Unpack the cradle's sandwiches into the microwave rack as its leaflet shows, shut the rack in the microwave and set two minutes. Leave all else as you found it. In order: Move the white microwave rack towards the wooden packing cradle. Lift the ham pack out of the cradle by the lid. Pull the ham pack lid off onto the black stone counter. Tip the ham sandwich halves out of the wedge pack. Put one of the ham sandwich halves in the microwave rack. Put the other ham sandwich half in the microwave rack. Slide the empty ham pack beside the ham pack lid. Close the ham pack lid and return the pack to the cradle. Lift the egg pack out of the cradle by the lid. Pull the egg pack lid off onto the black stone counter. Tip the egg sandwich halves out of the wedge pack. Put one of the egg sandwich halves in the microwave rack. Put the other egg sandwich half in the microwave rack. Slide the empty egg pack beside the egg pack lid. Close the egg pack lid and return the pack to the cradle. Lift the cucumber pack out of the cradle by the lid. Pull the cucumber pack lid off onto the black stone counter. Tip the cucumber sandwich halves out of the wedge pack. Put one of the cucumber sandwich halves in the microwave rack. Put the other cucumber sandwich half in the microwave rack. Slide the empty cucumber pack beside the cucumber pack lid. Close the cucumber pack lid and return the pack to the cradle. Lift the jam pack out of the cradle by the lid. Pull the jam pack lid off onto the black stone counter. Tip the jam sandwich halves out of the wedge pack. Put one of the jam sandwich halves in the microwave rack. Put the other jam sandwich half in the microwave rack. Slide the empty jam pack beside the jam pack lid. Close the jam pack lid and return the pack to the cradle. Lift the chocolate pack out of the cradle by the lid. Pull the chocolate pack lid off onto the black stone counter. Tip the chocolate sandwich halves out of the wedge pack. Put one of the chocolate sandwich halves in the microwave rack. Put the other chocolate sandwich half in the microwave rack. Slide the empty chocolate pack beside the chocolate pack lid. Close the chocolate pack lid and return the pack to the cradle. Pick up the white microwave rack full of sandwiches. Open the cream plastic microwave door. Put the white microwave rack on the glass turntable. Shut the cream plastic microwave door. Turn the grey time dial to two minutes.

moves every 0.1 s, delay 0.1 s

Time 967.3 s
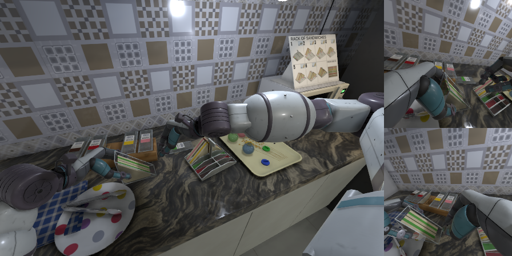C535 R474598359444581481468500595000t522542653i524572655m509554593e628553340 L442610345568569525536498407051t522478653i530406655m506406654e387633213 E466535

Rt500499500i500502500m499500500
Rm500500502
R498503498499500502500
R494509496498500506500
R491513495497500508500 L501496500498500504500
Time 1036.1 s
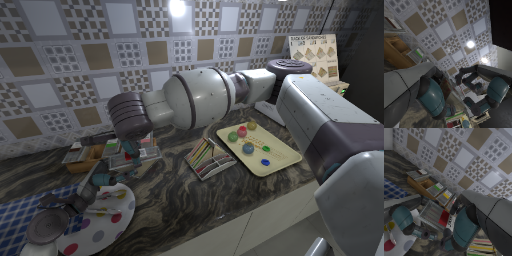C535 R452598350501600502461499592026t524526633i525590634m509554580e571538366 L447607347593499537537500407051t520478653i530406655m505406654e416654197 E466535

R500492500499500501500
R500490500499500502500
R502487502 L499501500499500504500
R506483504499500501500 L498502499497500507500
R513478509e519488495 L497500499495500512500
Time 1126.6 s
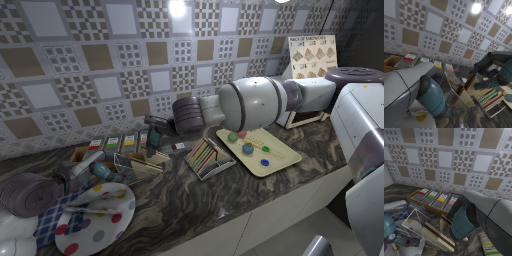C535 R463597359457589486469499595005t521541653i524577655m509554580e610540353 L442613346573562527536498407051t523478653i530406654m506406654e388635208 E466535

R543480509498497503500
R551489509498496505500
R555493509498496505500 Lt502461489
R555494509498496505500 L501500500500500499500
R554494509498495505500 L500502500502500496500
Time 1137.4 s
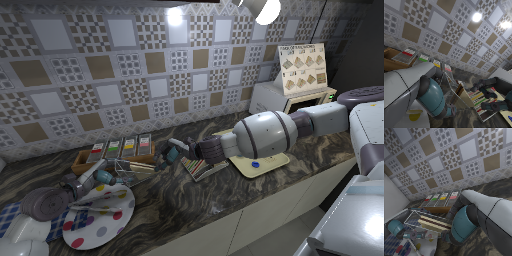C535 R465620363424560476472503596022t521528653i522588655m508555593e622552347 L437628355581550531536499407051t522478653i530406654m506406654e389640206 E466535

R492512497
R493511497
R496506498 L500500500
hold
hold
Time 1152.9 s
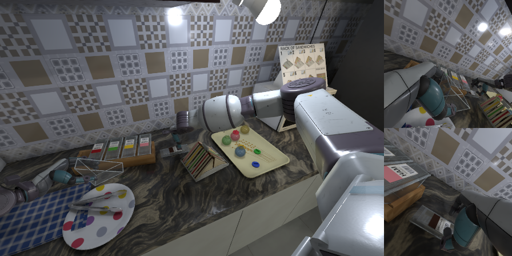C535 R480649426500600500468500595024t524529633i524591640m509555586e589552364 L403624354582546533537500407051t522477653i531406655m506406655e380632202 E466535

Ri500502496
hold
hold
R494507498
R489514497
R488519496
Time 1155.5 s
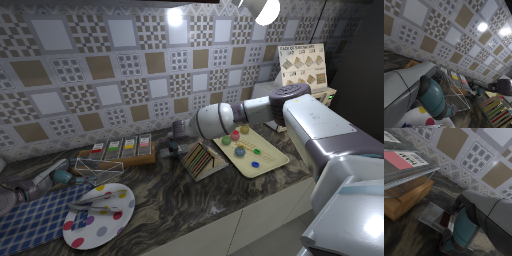C535 R475660425500600501469499595026t524525634i525589634m509554589e583557367 L403625354582546533537500407051t522477653i531406655m506406655e379632203 E466535

Rm500500496
hold
Rm500500496
hold
R500503500m500500496
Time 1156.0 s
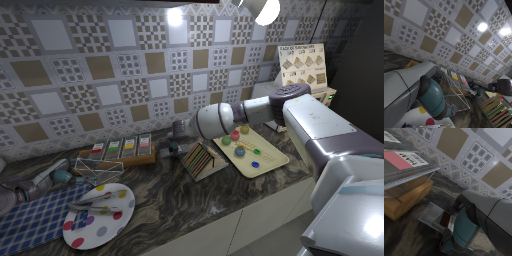C535 R475660425500600501469499595026t524526634i525590634m509554583e583557367 L403625354582546533537500407051t522477653i531406655m506406655e379632203 E466535

R500497500499499501500
R501487499498498503500m500501498 L502501501
R503473499498499506500 L511503502
R505462497498499507500e524484493 L523506503501500499500
R507459492497499509500e528483491 L535511503
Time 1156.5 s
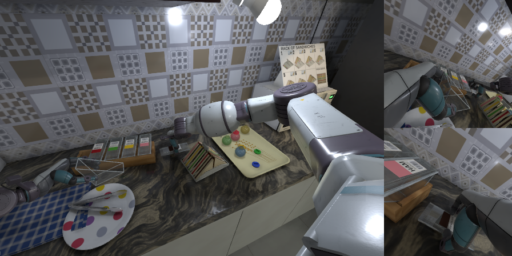C535 R475655425496600499468500595026t524526634i525589635m509555579e587555365 L404625354582546533537500407051t522477653i531406655m506406655e380633202 E466535

R506459486496499510500 L542514505
R501469473495499511500 L544514506
R495481460495498511500 L545516506
R491494451495498511500 L544515506
R489499448495498512500e518506491 L544515506500499499500
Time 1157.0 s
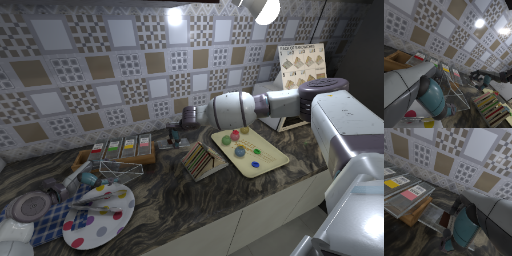C535 R475637414478597493466499594026t524526634i525589635m509555579e601550360 L424632357583545533537501407051t522477653i531406655m506406655e388639204 E466535

R488501447495498512500 L544514506
R489502447495498511500 L543516505
R489501447495498511500 L536518505
R489502449495498511500 L528523504
R491502459495498509500 L515523503
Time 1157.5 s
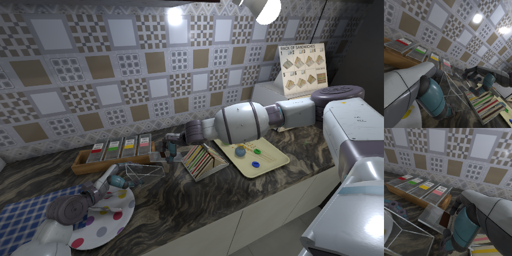C535 R468636386460591485463499593026t524526634i525589635m509555579e610555355 L446639360583544534538501407051t522477653i531406655m506406655e400647207 E466535

R493501472497499506500e503504497 L508519502
R496501484498499504500 L502514501
R497501491 L501509501
hold
hold
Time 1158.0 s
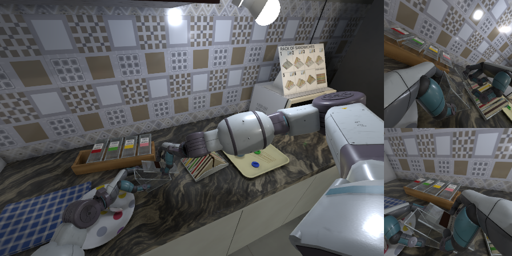C535 R465637373452585481461499592026t524526634i525589635m509555579e612558354 L450648361583544534538500407051t522477653i531406655m506406655e404650207 E466535

hold
hold
hold
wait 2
R495501494499501500500
R489502487
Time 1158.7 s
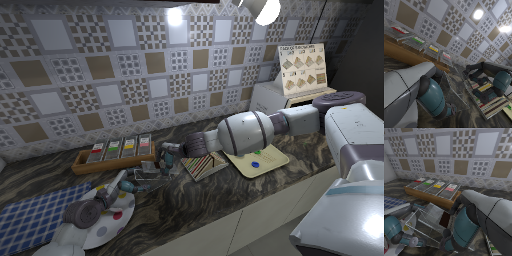C535 R465637373452585480461499592026t524526634i525589635m509555579e612558354 L451648361583544534538500407051t522477653i531406655m506406655e404650207 E466535

R484504483499501499500
R485505483
R489505489
R493507494
R496508498
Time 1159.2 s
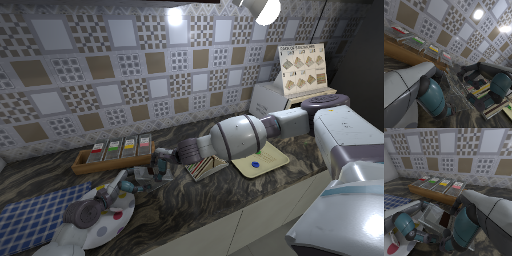C535 R458639366452585480462501593026t524526634i525589635m509555579e606561356 L451648361583544534538500407051t522477653i531406655m506406655e404650207 E466535

R496508498
R496508498
R495510497
R495511497e492503504
R495511497
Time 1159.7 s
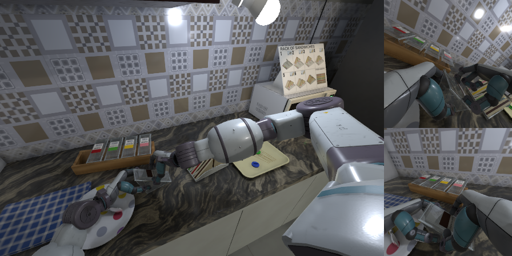C535 R456642365452585480462500593026t524526634i525589634m509555579e604564357 L450649361583545534538500408051t520477653i530405655m506405655e404650206 E466535

R495511497
R496510497 Lt506463490m500517495
R497507498 L504496501501501499500
R498504499
R499501499 L503496501
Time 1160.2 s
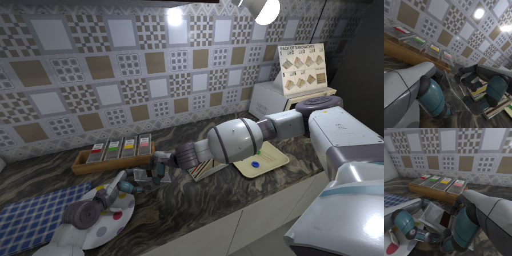C535 R456643365452585480463500593027t524526633i525590634m509555579e603563358 L450649361583545534538500408051t520477653i530405655m505405654e404650206 E466535

R501499500
R501498500
R501498500
hold
hold
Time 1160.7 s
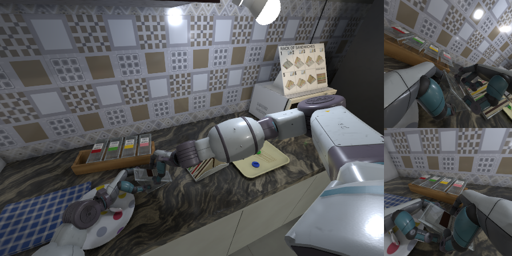C535 R457641365452585480462501593026t524526634i525589635m509555579e604563357 L450648361583544534538500407051t522477653i530406655m505406654e404650206 E466535

hold
R500499500
R502497501
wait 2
R500500500
hold
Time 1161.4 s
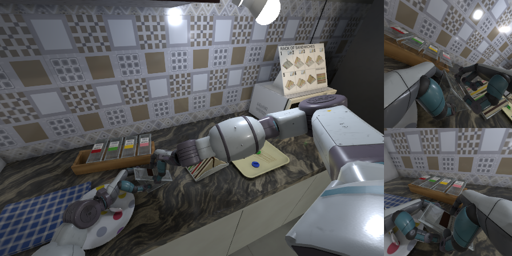C535 R458640365452585480462501593026t524526634i525589635m509555579e605562357 L451648361583544534537501407051t523478653i530406655m505406654e404650206 E466535

Lt503471493i499520496m501512497
L500501500t501490499i500507499m500504499
Lt500501500i500499500m499500500
Lm500499500
Li500499500m500499500
Lt500500499i500499500m500499500
Lt500502500i500497500m500497500
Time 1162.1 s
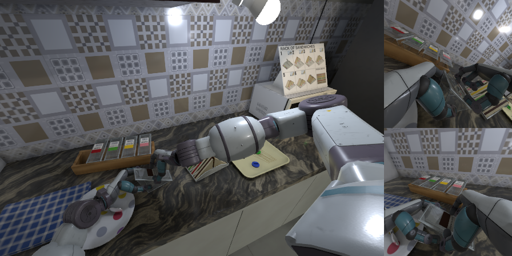C535 R458640365452585480462501593026t523526634i525589635m509555579e605562357 L451648361583544534537501407056t523480653i530403655m505404655e404650206 E466535

Lt499507500i500494500m500493500
Lt499510501i500491500m500490500
Lt499510500i500490500m501490500
Lt499508500i500492500m501492500
Li500496500
Lt500502500m500499500
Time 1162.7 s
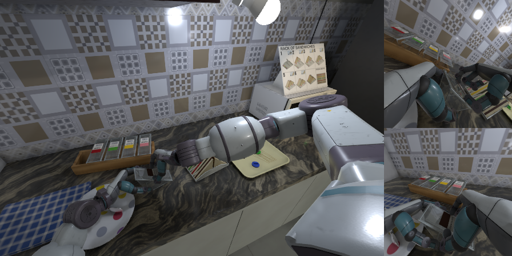C535 R458640365452585480462501593026t523526634i525589635m509555579e605562357 L451648361583544534537500407079t522491653i530392655m506392655e404650206 E466535

hold
L498499499
L491496496
L482491493
L471484488
L463479484
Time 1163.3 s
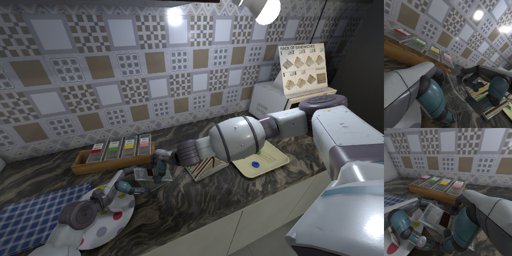C535 R458640365452585480462501593026t523526634i525589635m509555579e605562357 L447646359583544534538500407082t522493653i530390655m506390655e402649205 E466535

L458477482
R500498500 L458476482500500499500
R503488501 L461473483501500498500
R507476503 L463470484501500497500
R509463506500499500500e514479495 L464468484502500496500
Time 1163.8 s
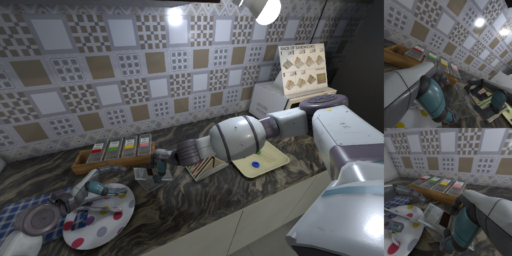C535 R458639365452585480462501593026t523526634i525589635m509555579e606561357 L427634351583543535538501408082t522493653i530390655m506390655e389641197 E466535

R507456508500498499500e513474496 L464467484502500495500
R497455513502493498500 L464468484502500495500
R486459519504488497500 L464467485501500496500
R474469523506483497500i504479491m500501500 L464469485501500496500
R468477524507482497500 L465469486501500496500
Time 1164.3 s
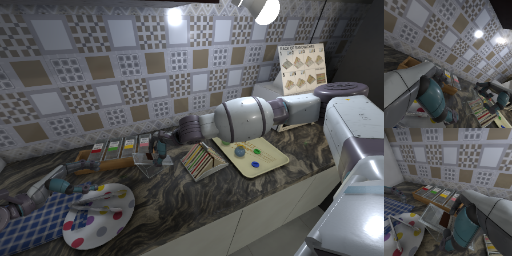C535 R458618371456587478454499589026t523526634i525589635m509555579e608550356 L409617343586536536539500408082t522493653i530390655m506390655e380634190 E466535

R465483523507481497500e465480517 L472477488501501496500
R465483522507481497500 L481484492
R465482522507481497500 L490491495501500498500
R464483521507482497500 L495494498
R460487519507482497500 L498498499
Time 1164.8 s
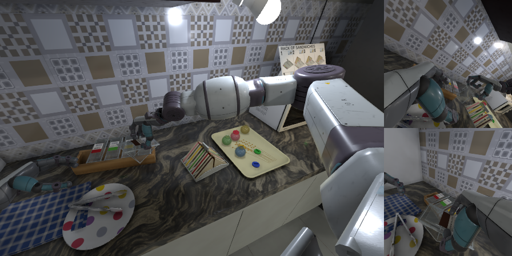C535 R442608382469592476427493568027t523526634i526589635m509556579e591541364 L397606338588531536538500408082t522493653i530390655m506390655e376629187 E466535

R455491516507482497500
R449495513507481497500e442498511
R445498510508481497500e437502509
R442500507508482497500e434507507
R442505505507483497500e432513504
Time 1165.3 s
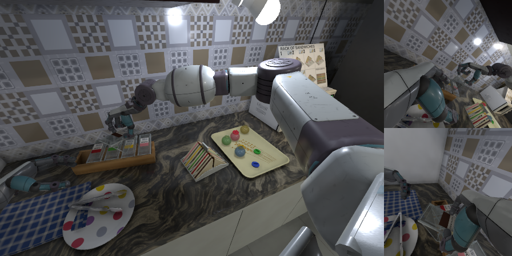C535 R418604390482596479408491539027t523526634i526589635m509556579e563539370 L396606338588531537539500408082t522493653i530390655m506390655e376629187 E466535

R441505505507483497500e431514499 L500500500
R441501506508483498500e429512494
R441504505508483497500e425513489
R442506504507483497500e422514483
R442504504507484497500e421512477
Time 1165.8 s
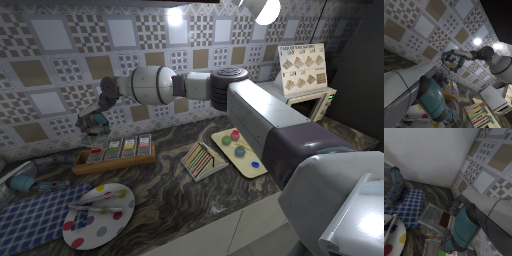C535 R389606394493599487401494508027t523526634i526589635m509556579e526546369 L396606338588531537539500408082t522493653i530390655m506390655e376629187 E466535

R445503505507484498500e420509469
R455505503506487498500
R466503502505490498500
R480500502504494499500
R490501502503497499500
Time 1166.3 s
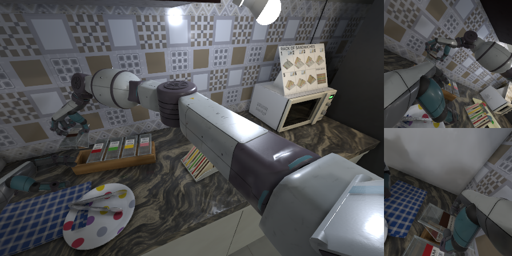C535 R364607395500600494402499482027t523526634i526589635m509556579e489550354 L396606338588531537539500408082t522493653i530390655m506390655e376629187 E466535

R497500503
hold
hold
hold
hold
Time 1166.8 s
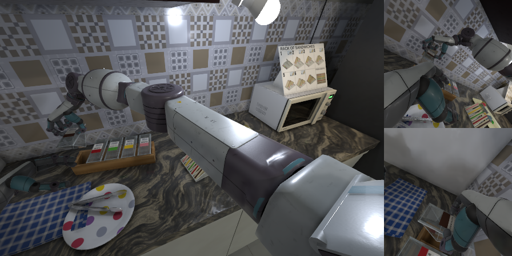C535 R361608396501600497402500479027t523526634i526589635m509556579e482551350 L396606338588531537539500408082t522493653i530390655m506390655e376629187 E466535

hold
hold
R501510500
R501521501
R500532501500501501500
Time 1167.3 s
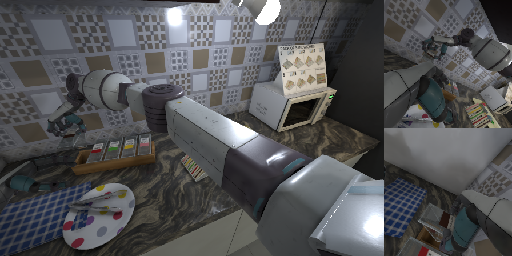C535 R361610396501600497402500480027t523526634i526589635m509556579e482551350 L396606338588531537539500408082t522493653i530390655m506390655e376629187 E466535

R499534501
R500531500501501500500
R501526499
R500524500e497510496
R501527500e494511494
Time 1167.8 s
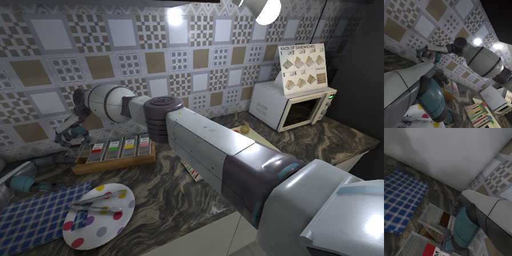C535 R362625396500600497402500481027t523526634i526589635m509556579e482560349 L396606338588531537539500408082t522493653i530390655m506390655e376629187 E466535

R500526500t504521493e495512494
R500518501
R501513500
R501509500500500500500
R501505500
